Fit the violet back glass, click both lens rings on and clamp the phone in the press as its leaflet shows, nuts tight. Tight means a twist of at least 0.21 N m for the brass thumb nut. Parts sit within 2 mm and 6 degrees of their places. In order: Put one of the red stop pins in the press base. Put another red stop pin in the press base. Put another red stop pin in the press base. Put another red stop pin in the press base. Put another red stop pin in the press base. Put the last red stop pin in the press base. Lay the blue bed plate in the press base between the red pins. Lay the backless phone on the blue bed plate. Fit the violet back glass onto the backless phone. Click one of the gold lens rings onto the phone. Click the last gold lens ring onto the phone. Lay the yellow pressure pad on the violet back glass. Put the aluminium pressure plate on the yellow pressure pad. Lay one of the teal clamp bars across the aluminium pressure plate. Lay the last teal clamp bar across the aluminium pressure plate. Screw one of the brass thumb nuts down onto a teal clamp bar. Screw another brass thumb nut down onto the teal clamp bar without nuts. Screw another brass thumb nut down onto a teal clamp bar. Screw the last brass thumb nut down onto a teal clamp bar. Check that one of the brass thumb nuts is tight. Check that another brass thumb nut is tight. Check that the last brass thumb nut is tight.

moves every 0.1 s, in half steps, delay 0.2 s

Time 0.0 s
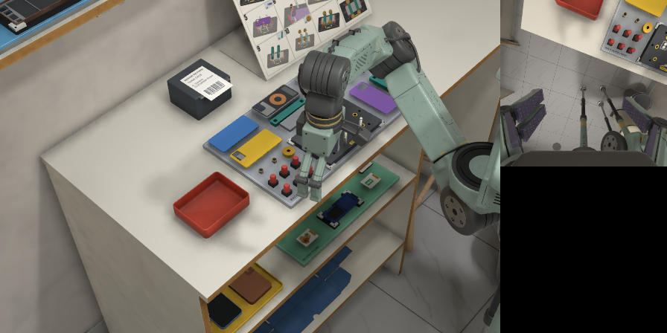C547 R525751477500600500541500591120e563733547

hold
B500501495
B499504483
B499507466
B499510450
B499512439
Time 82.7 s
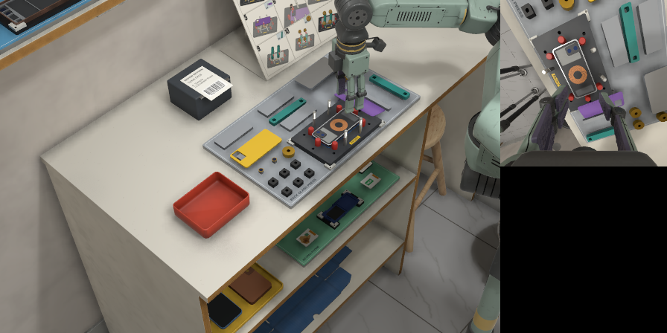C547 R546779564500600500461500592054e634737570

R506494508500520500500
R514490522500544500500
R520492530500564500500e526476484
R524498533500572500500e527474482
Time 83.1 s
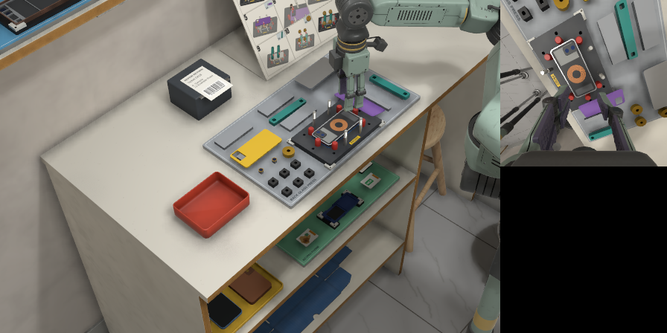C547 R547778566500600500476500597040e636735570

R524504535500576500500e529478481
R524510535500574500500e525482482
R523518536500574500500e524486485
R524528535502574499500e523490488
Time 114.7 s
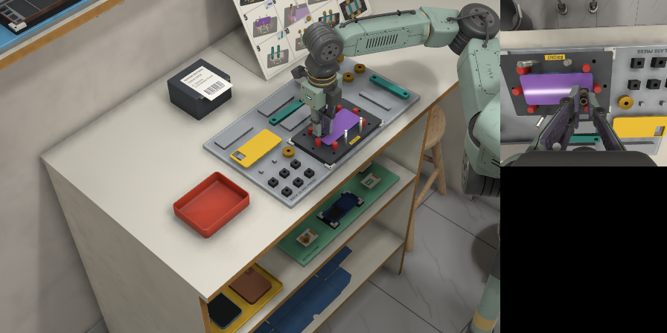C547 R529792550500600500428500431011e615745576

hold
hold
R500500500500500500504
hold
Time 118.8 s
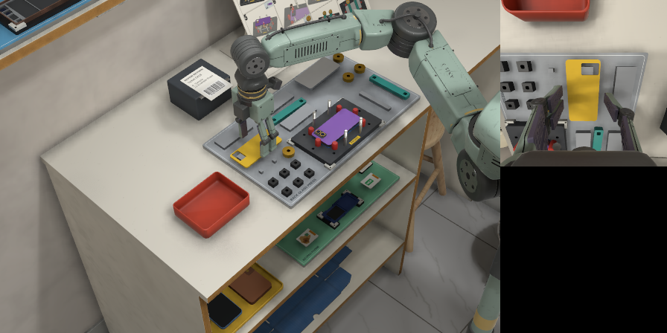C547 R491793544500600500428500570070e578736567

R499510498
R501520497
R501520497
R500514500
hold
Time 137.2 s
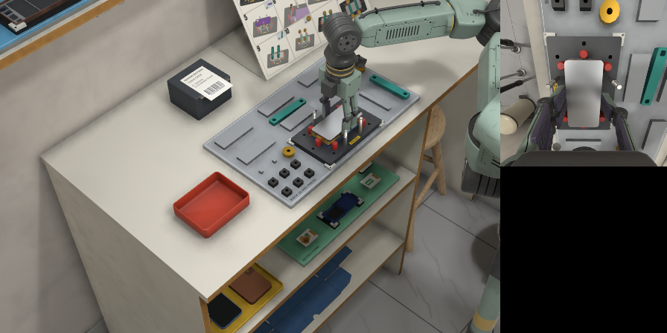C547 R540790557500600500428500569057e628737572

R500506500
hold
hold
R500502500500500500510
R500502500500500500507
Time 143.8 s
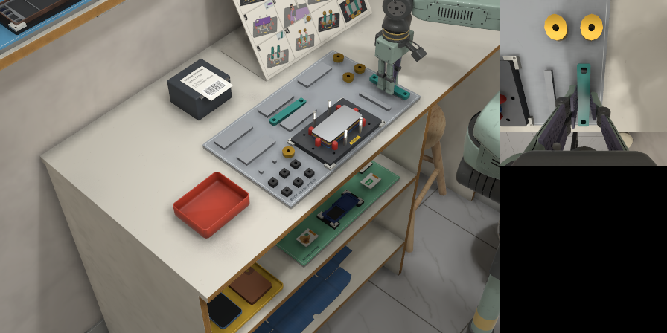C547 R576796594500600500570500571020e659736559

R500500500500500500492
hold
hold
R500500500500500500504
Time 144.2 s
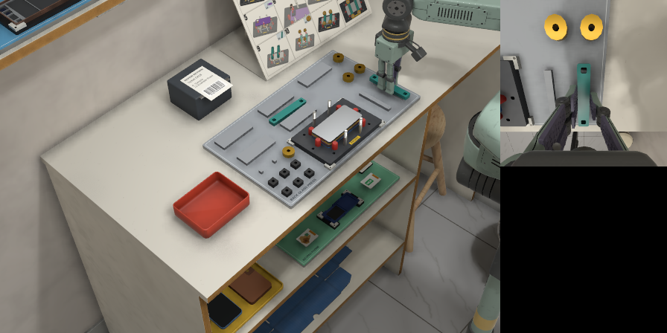C547 R576796594500600500570500571019e659736559

hold
hold
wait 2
R500492500
R499482498
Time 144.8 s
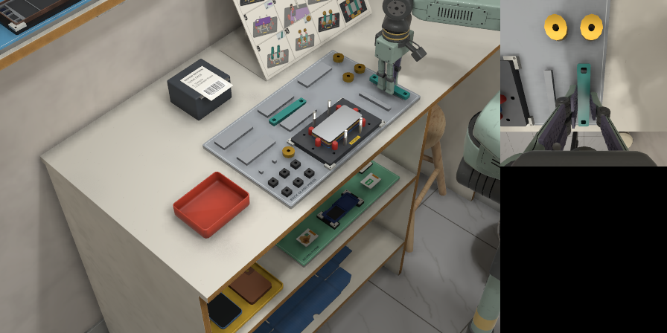C547 R576796594500600500570500571019e659736559

R496462495
R488446488
R470436472e481462497
R453438453e470462502
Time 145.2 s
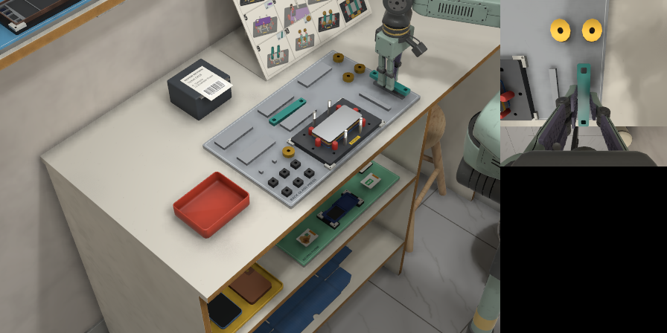C547 R575789593500600500570500571019e658733558

R440450439e462490519
R432468432500500500500e457502526
R429486429e451492524
R427494425e447482519
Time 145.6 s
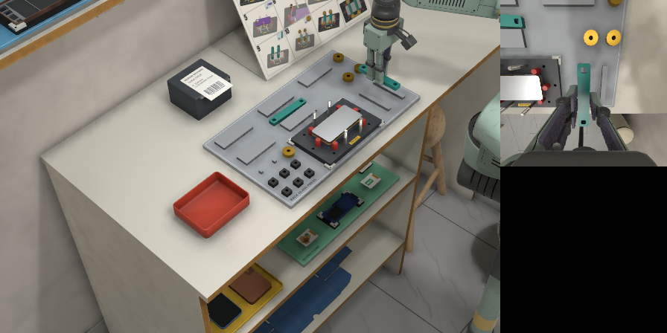C547 R563778581500600500570500571019e650729561

R427498425e440498527
R428500427e433514532
R428502427
R432502430
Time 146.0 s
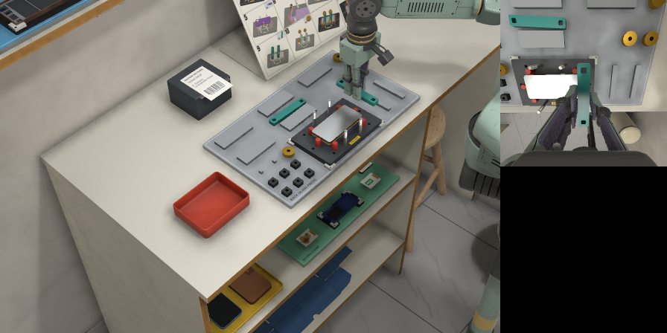C547 R550778567500600500570499571019e641727564

R443504440
R456510456e448522521
R476516476e470534520
R491520491
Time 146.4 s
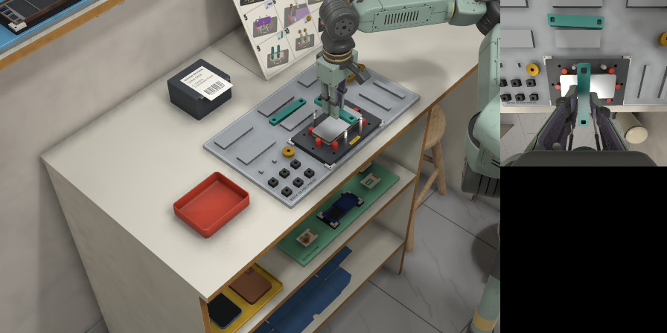C547 R536779553500600500570499571019e624728570

R500514500
R500504500
hold
hold
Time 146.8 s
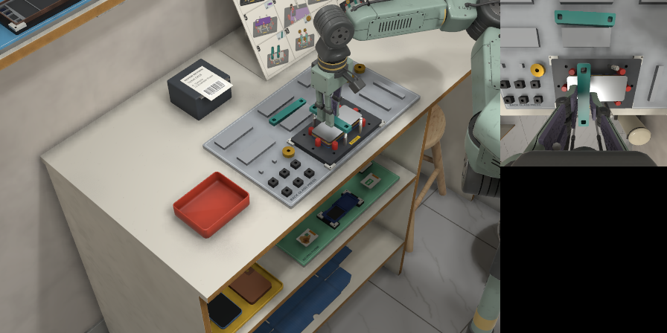C547 R535782552500600500570500571019e622732571

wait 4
R501502502500498500500
R501506502
R500508500
R500510500
R500510500
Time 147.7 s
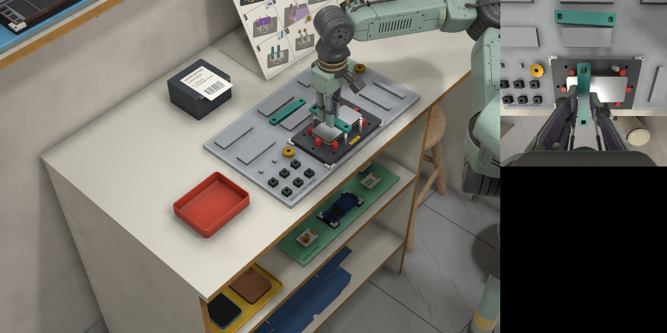C547 R535783552500600500569500572019e622732571

R500510500
R500510500
R500510500
R500510500
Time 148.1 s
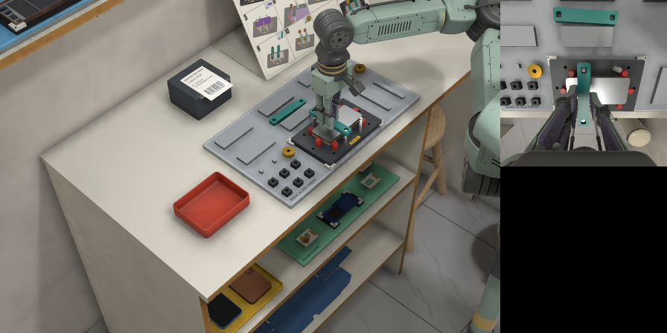C547 R535785552500600500569500572019e622734572

R500510500
R500510500
R500510500
R500510500
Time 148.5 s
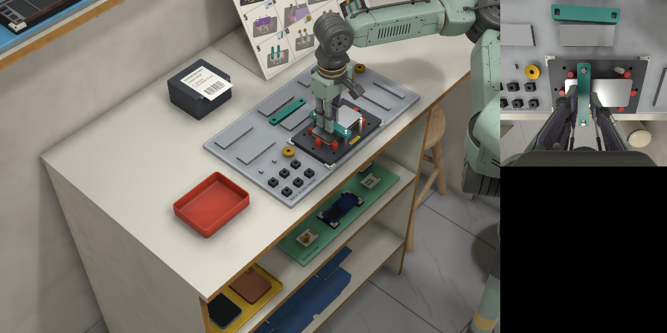C547 R535787552500600500569500572019e622735572

R500510500
R500510500
hold
R500502500
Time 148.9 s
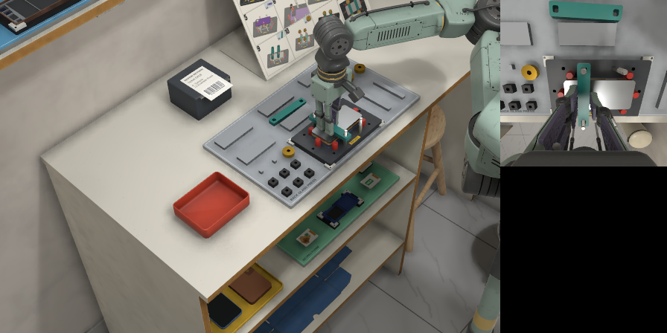C547 R535789552500600500569500572019e622736573

hold
hold
R500502500500500500510
R500502500500500500507
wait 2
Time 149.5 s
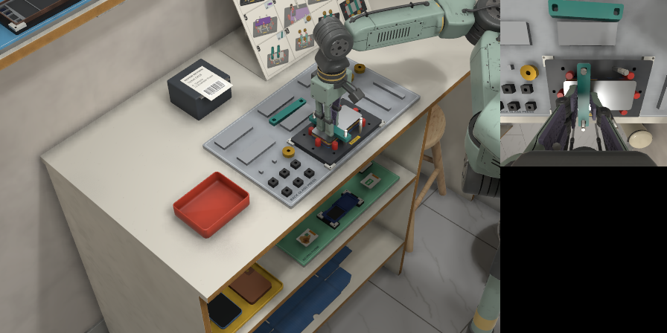C547 R535790552500600500569500572024e622736573

R500492500
R500478500
R492466508500486500504e494484496
R481462522500464500500
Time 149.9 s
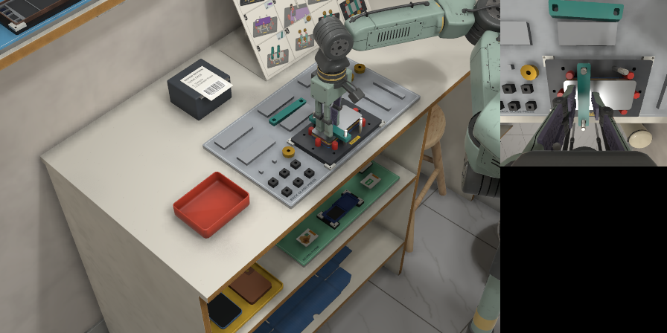C547 R535789552500600500569500572026e622736573

R469470534500442500500
R459484540500428500500
R456494544500420500500e457524511
R456498544500420500500e458520508
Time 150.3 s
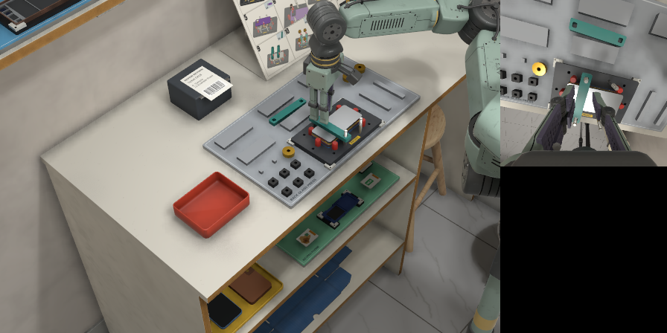C547 R529781558500600499538501593031e616737574

R457502545502420499500e460512504
R457506545503418501500e464494498
R455512546501418502500e464498498
R456520544501418502500e461516502
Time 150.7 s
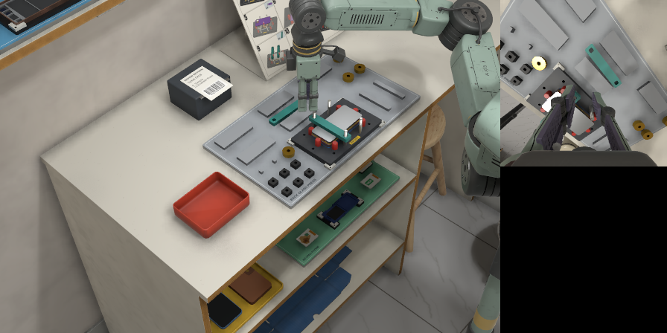C547 R520782567500600500481501598030e608739574

R462536539501428502500e465530505
R474546529503448501500
R484544518503470501500
R492534508
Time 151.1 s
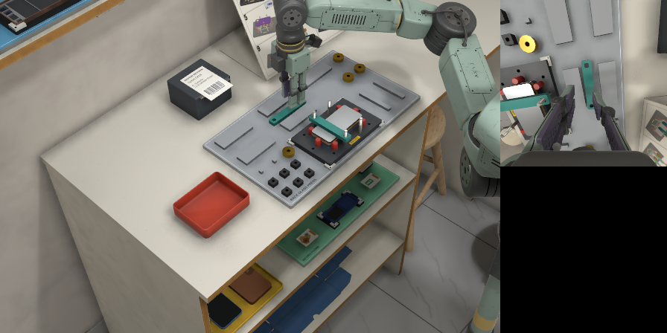C547 R512788575500600499436501577031e601744575

R498520501
R500508500500500500500
R500502500
hold
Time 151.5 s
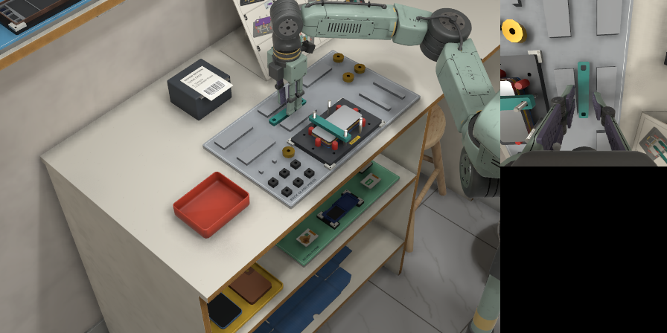C547 R511793576500600500432500573031e600747576

hold
hold
R500506500501500502478
R499514498
R499516498500500500500
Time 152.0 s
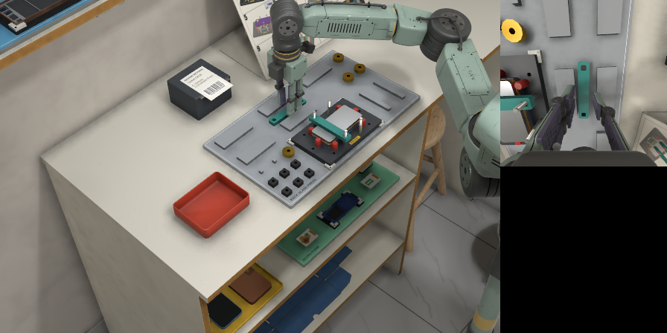C547 R511794576500600500432500573029e600747576

R500514500
R500510500
R501506502
R505504506
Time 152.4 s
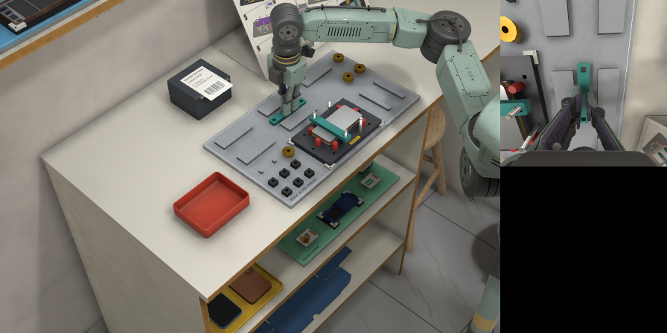C547 R511796576500600500432500573007e600749576

R511504510
R515504515
R515504515e513496501
R515504515
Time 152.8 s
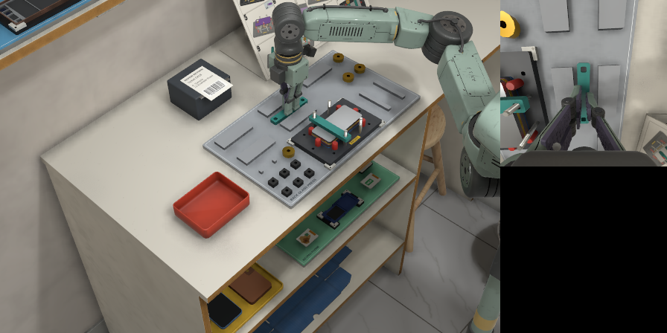C547 R512796578500600500432500573007e602749576

R513504514
R513504514
R515504515
R515504515
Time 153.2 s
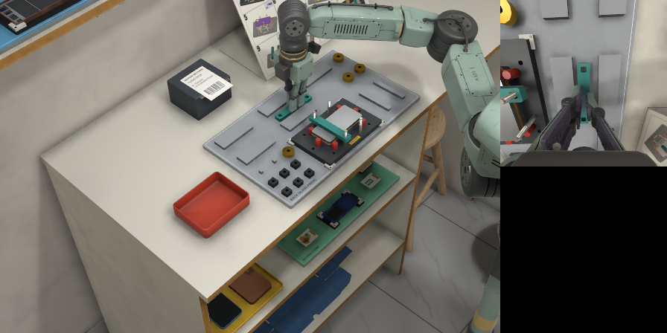C547 R515796580500600500432500573007e605749576

R515504515
R515504515
R515504515
R514504516
